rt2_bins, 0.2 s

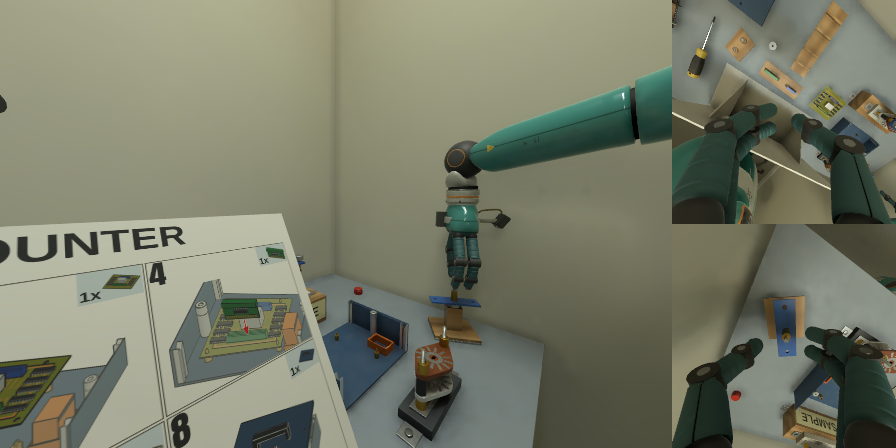R 553 -400 123, 0 1 -100, -87 50 0, 46, tips 0 -32 146, 12 31 146, -12 31 147. L 418 212 317, -1 0 -100, 86 -51 -1, 16, tips 0 17 146, 12 -16 147, -12 -16 146. Base. Camera 196 -27 279, 95 -29 -11, -29 -96 0

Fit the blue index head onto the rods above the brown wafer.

0 128 130 118 128 128 128 162 128 128 128 128 128 128 128 128 128 128 128 128 128 128 128 224 128 128 128 128 128 128 128 128 128 128 128 128
